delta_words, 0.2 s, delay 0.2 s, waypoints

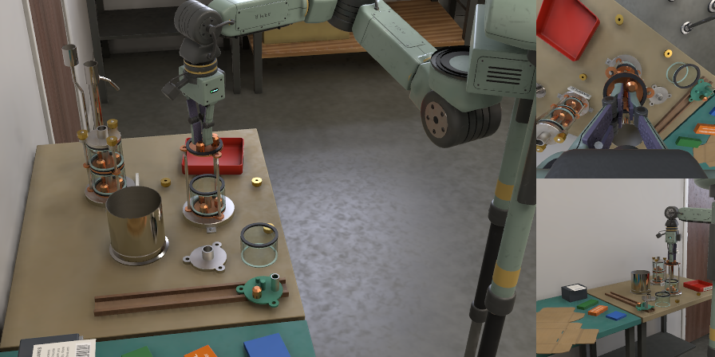R -130 828 1354, 0 100 0, 63 0 -78, 7. Base. Camera 1026, 0 57 82, 100 0 0

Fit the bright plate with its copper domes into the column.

R down 8 cw 1 close 7 B499500500
